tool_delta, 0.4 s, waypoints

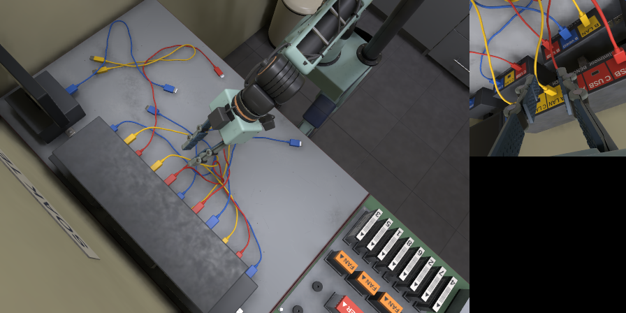R -4 769 271, -53 82 -22, 37 -1 -93, 30. Base. Camera 1786, 11 94 32, 99 -12 0

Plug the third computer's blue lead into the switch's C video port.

R511383526530500541500
